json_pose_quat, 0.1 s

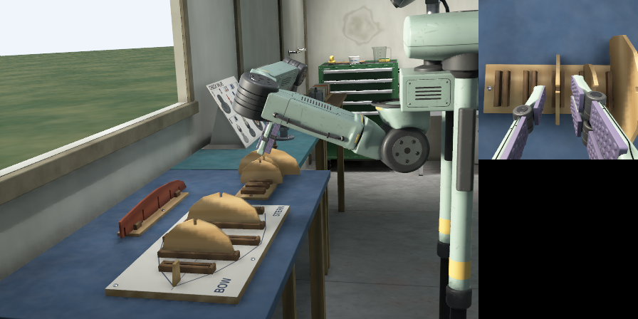R 622 -304 123, 40 0 -92, -1 -100 0, 30. Base. Camera 252 1395 477, 25 -94 -22, -97 -24 -6
{"arm": {"position": [0.622, -0.304, 0.123], "rotation": [0.000, -0.979, 0.005, -0.206], "gripper": 0.030}, "base": [0.000, 0.000, 0.000]}

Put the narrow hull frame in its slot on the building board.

{"arm": {"position": [0.625, -0.303, 0.109]}}
